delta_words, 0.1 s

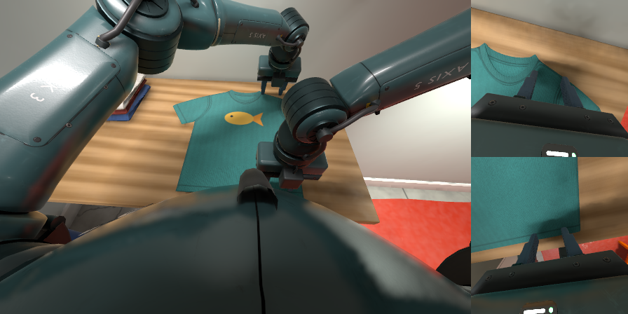R 93 355 166, 0 100 0, 100 0 -7, 46. L 120 356 504, 2 94 34, 100 1 -7, 47. Base. Head 5 56. Camera 1173, 0 83 56, 100 0 0

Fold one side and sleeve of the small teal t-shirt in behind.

R left 1 down 9 near 1 L left 2 down 6 near 2 tipaway 0 B500500500 E500499
